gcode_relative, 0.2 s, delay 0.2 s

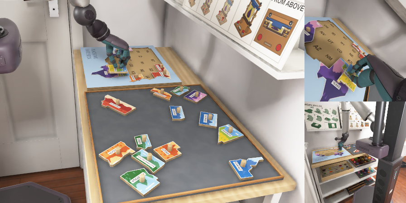R 492 147 60, 5 0 -100, 100 1 5, 4, tips 15 37 124, 24 55 125, 7 57 125, -10 43 56, -22 42 51. Base. Camera 165 -879 511, 37 79 -49, 92 -39 6

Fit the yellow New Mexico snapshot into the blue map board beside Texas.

G91 G1 X7.8 Y26.6 Z-1.4 A0.1 B0.4 C0.2 S0.0
